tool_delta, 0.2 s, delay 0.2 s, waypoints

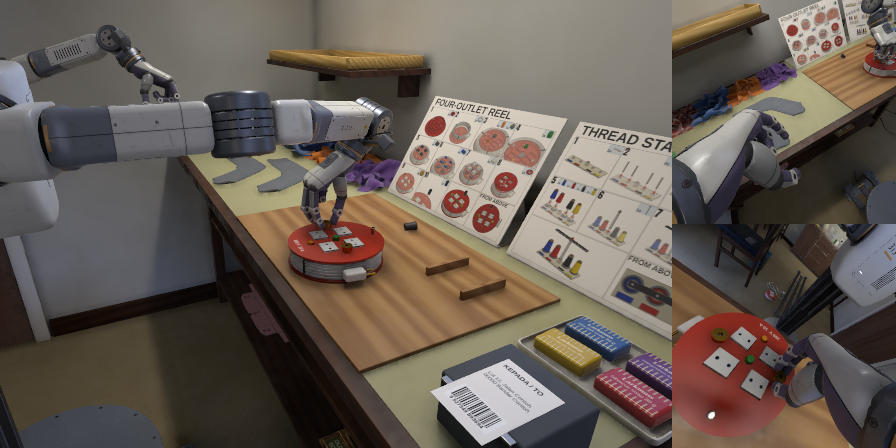R -20 352 849, 0 100 0, -91 0 -42, 15, tips 15 30 124, 24 60 126, 6 60 125, -10 40 64, -21 39 58. L -481 195 1263, 10 93 -36, -95 -2 -32, 27, tips 15 -14 124, 21 -77 125, 6 -34 76, -9 -32 67, -20 -34 61. Base. Camera 1225, 0 39 92, 100 0 0

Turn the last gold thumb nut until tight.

R500500501500500575485t501508497i499495498m499494498r500500497l501500496 L500499500500500500501t499500500i500500500m500500500r500501501l501500501 B499500500
